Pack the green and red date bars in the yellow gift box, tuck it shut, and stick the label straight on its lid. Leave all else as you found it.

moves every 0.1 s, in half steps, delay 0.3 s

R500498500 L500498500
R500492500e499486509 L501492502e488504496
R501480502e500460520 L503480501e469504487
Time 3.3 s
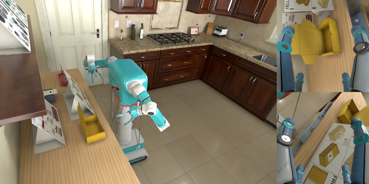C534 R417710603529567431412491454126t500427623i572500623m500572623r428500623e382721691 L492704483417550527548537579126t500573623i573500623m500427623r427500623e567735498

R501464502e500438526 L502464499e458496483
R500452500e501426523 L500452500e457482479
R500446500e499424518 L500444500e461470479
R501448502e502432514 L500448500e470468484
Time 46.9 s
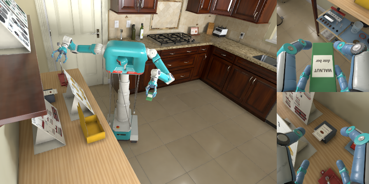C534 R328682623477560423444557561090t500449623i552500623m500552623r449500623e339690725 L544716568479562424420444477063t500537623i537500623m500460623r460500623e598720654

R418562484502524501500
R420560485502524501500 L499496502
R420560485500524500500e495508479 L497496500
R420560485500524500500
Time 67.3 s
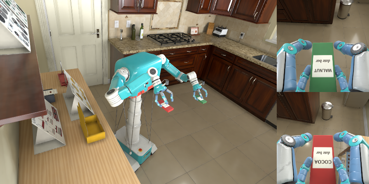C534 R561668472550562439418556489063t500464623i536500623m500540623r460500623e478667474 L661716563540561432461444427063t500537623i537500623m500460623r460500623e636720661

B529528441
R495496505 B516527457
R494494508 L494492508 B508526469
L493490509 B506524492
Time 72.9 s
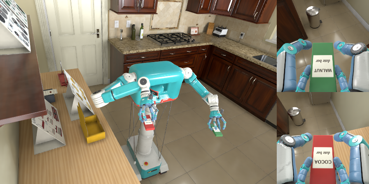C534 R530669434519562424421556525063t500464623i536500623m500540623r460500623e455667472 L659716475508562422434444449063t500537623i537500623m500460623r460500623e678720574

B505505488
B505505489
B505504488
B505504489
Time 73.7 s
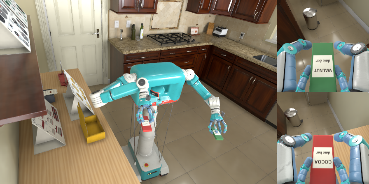C534 R527669431516562423422556528063t500464623i536500623m500540623r460500623e453667471 L657716466505562421432444452063t500537623i537500623m500460623r460500623e680720565

B505502492
B505502492
B504502491
B503502492
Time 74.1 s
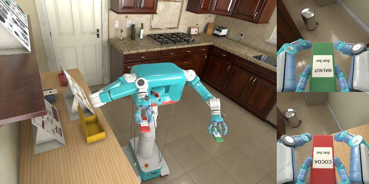C534 R525668429515561422422556530063t500464623i536500623m500540623r460500623e452667472 L656716463503562421431444454063t500537623i537500623m500460623r460500623e681720561

B503501493
B504501494
B504501494
B503501494
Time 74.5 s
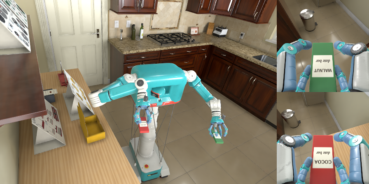C534 R523668429513561422423556531063t500464623i536500623m500540623r460500623e451667472 L655716459502562421430444455063t500537623i537500623m500460623r460500623e682720557

B502500495
B502500496
B502500497
hold
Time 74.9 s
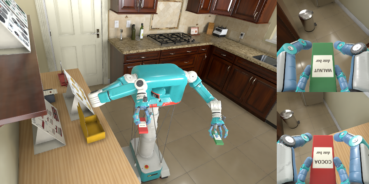C534 R522669428512562422423556532063t500464623i536500623m500540623r460500623e451667472 L654716457501562421430444456063t500537623i537500623m500460623r460500623e682720554

B501500498
hold
hold
B501499499
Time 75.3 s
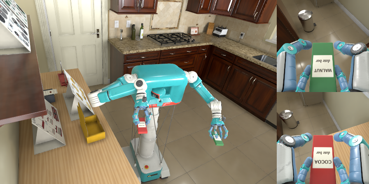C534 R521669427512562422424556533063t500464623i536500623m500540623r460500623e450667472 L653716456500562421429444456063t500537623i537500623m500460623r460500623e682720553

B502499498
B503499497
B504499495
B505499493
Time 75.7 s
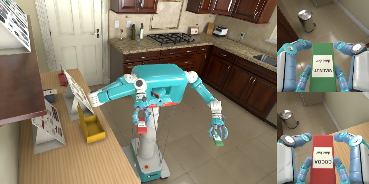C534 R521669427511562422424556533063t500464623i536500623m500540623r460500623e450667472 L653716455500562421429444456063t500537623i537500623m500460623r460500623e683720552

B506499491
B508499489
B509498488
B509498488
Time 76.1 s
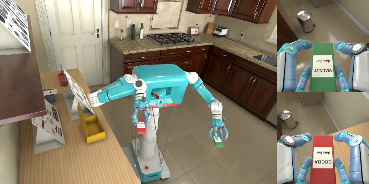C534 R520669426510562422424556534063t500464623i536500623m500540623r460500623e449667472 L652716451499562421429444458063t500537623i537500623m500460623r460500623e683720548

B510497489
B511496489
B510496490
B509495492
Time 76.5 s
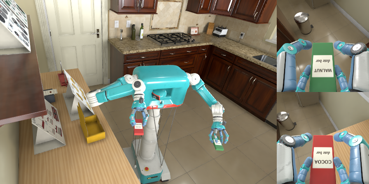C534 R516668424507561421426556537063t500464623i536500623m500540623r460500623e447667473 L649716444495562421427444461063t500537623i537500623m500460623r460500623e684720539

B509495493
B508494494
B507494496
B506493496
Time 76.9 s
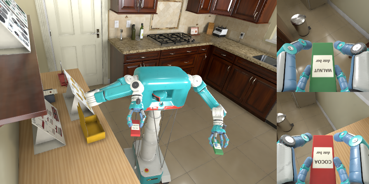C534 R512669421504562421427556540063t500464623i536500623m500540623r460500623e445667473 L646716436492562422425444463063t500537623i537500623m500460623r460500623e684720530

B505493496
B504493496
hold
B508493489
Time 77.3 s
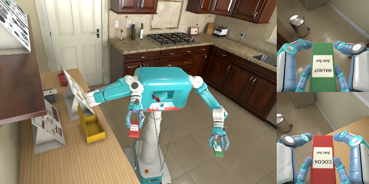C534 R511669420503562421428556541063t500464623i536500623m500540623r460500623e445667472 L645716433492562422425444464063t500537623i537500623m500460623r460500623e685720527

B518493477
R496500496 B523492479
R499502492 B519494494
hold
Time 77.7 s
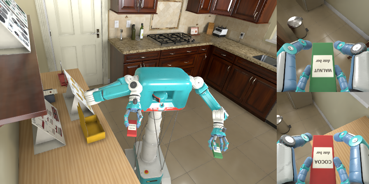C534 R503668420498561421430556545063t500464623i536500623m500540623r460500623e441667475 L638715425487561422423444469063t500537623i537500623m500460623r460500623e683720515

B502493511
B501494497
B502494490
B502494486
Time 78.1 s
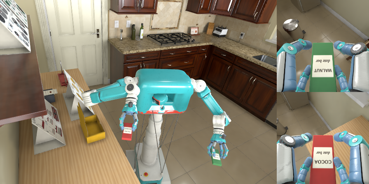C534 R503668416498561421431556546063t500464623i536500623m500540623r460500623e441667472 L638716420486562422423444469063t500537623i537500623m500460623r460500623e684720510

B502494484
B502493483
L499496504 B502493483
B502492482
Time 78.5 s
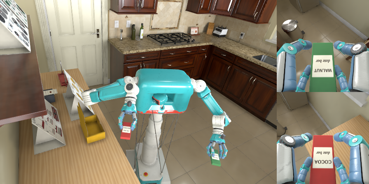C534 R500669417495562421432556548063t500464623i536500623m500540623r460500623e439667476 L635716417484562423422444472063t500537623i537500623m500460623r460500623e683720507

B502491482
B502491482
B502490483
B503489484
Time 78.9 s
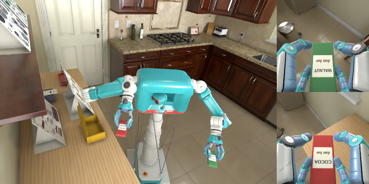C534 R494669420491562422434556551063t500464623i536500623m500540623r460500623e436667482 L629716414480562424421444476063t500537623i537500623m500460623r460500623e681720501

B503489485
B503488488
B503487489
B502487493
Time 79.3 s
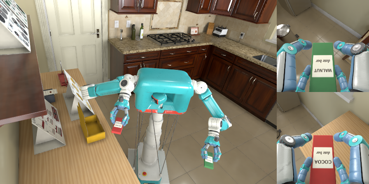C534 R488669424488562422437556554063t500464623i536500623m500540623r460500623e434667488 L623716411477562425420444479063t500537623i537500623m500460623r460500623e680720495

B502486495
B503486495
B503486494
B502486484
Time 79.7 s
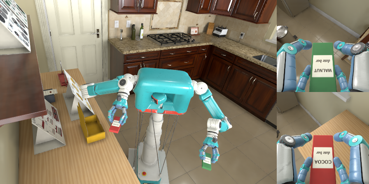C534 R486668426486562422438556556063t500464623i536500623m500540623r460500623e433667491 L620716410475562425419444481063t500537623i537500623m500460623r460500623e679720492

B502485467
R497496505 L496496502 B502485450
R495500502 B503483444
B503482443
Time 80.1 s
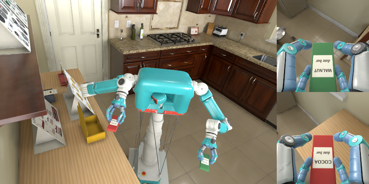C534 R480668431481561423442556559063t500464623i536500623m500540623r460500623e431667499 L613716407470561427418444486063t500537623i537500623m500460623r460500623e676720486

B503480453
B502478466
B501477482
R502496501
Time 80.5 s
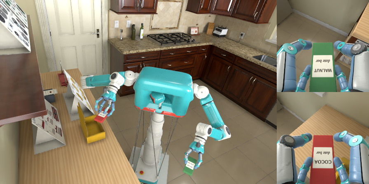C534 R461669446468562428453556568063t500464623i536500623m500540623r460500623e425667523 L588716399458562433417444501063t500537623i537500623m500460623r460500623e664720466

L503494505
B501475496
B501475495
R500498500 B500475496
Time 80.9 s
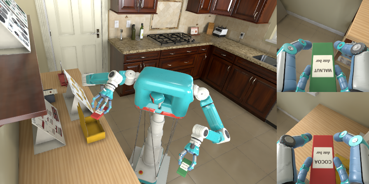C534 R459668449466561429455556570063t500464623i536500623m500540623r460500623e425667526 L584716398456562435417444503063t500537623i537500623m500460623r460500623e662720463

B500475495
B500475492
B500474492
B500474490
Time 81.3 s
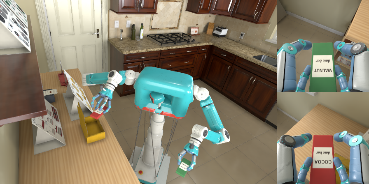C534 R457668450465561429456556570063t500464623i536500623m500540623r460500623e425667528 L582716398455562435417444504063t500537623i537500623m500460623r460500623e661720461

B500474491
B500473490
B500473489
B500472489
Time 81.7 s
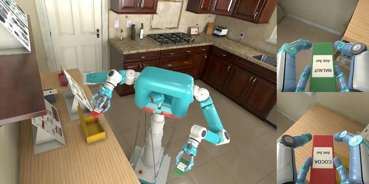C534 R455669452463562430458556571063t500464623i536500623m500540623r460500623e425667531 L579716397454562436417444506063t500537623i537500623m500460623r460500623e659720458

B500472488
B500471488
B500471487
B500470487
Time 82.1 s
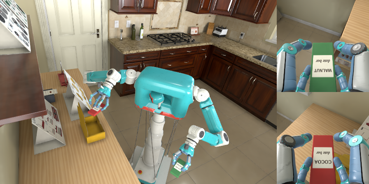C534 R452669456461562432460556573063t500464623i536500623m500540623r460500623e425667536 L574716396451562438417444509063t500537623i537500623m500460623r460500623e657720455

B500469486
B499469486
B499468486
B500468480
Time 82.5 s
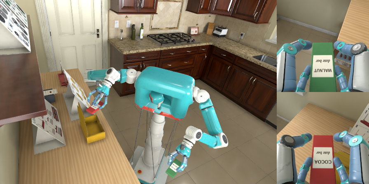C534 R449669461458562433464556575063t500464623i536500623m500540623r460500623e425667541 L567716395449562440418444513063t500537623i537500623m500460623r460500623e653720450

B500467482
B499466489
B499465486
B499465480
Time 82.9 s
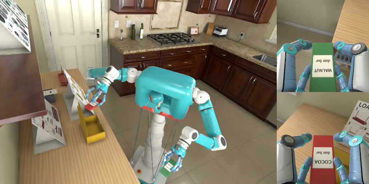C534 R445669467454561436468556576063t500464623i536500623m500540623r460500623e425667548 L559716395446562443419444517063t500537623i537500623m500460623r460500623e648720445

B499464483
R500498500 B499463483
B499463483
B499462485
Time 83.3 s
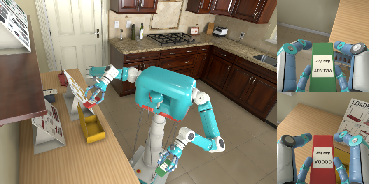C534 R442669472451562438471556578063t500464623i536500623m500540623r460500623e426667555 L553716395443562446420444521063t500537623i537500623m500460623r460500623e644720441

B499461482
B499460484
B498459485
B498459485
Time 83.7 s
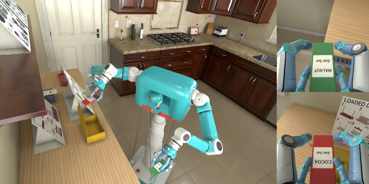C534 R438668479448561441476556579063t500464623i536500623m500540623r460500623e427667562 L545716395440562449421444526063t500537623i537500623m500460623r460500623e638720435

B498459479
B499458483
B498457485
B498456490
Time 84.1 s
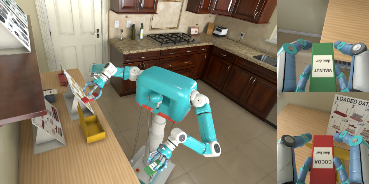C534 R435668485445561444480556581063t500464623i536500623m500540623r460500623e429667568 L537716396437561452423444530063t500537623i537500623m500460623r460500623e632720431

R504496504 B498456487
B498455485
B498454487
B497454487
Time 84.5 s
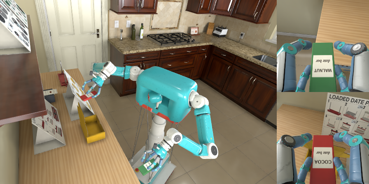C534 R433668490442561446484556581063t500464623i536500623m500540623r460500623e430667574 L531716397435562455424444534063t500537623i537500623m500460623r460500623e627720428

B497453489
B497453486
B498452487
B497452490
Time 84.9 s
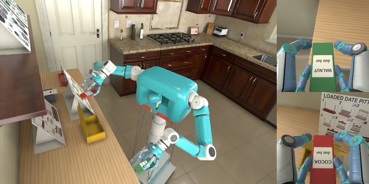C534 R431669494440562448487556582063t500464623i536500623m500540623r460500623e431667578 L526716397434562458425444536063t500537623i537500623m500460623r460500623e623720425

B497451497
B497451493
B497451490
B497450494
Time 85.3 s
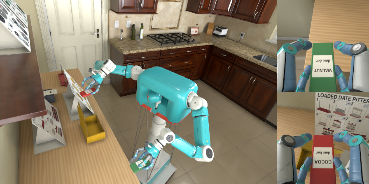C534 R430669497439562450489556582063t500464623i536500623m500540623r460500623e433667582 L521716398432562460426444538063t500537623i537500623m500460623r460500623e620720423

B497450494
B496450494
B496449497
L503496504 B496450494
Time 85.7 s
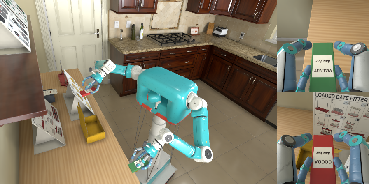C534 R429669500438562452491556583063t500464623i536500623m500540623r460500623e434667585 L518716399431562461427444540063t500537623i537500623m500460623r460500623e617720421

hold
B497449492
B497449478
B497448470
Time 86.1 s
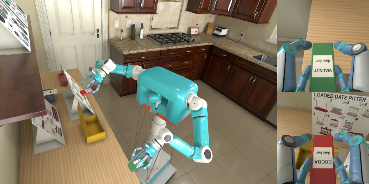C534 R429668501437561452491556583063t500464623i536500623m500540623r460500623e434667585 L518716399431562462428444541063t500537623i537500623m500460623r460500623e617720421

R500498502 L500498500 B497447461
L498498501 B498445456
B499443467
L500498500 B499441484
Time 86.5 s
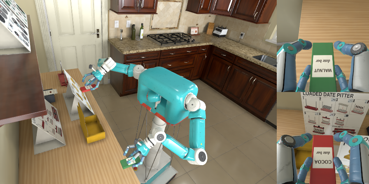C534 R425668518432561460502556583063t500464623i536500623m500540623r460500623e441667600 L501716405427562471433444549063t500537623i537500623m500460623r460500623e601720414

B498439504
R504496498 L506496499
hold
hold
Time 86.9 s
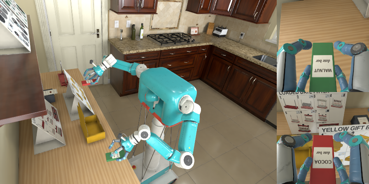C534 R422669531428562468511556582063t500464623i536500623m500540623r460500623e447667611 L485716411424562479439444556063t500537623i537500623m500460623r460500623e587720409

hold
hold
hold
R503496501
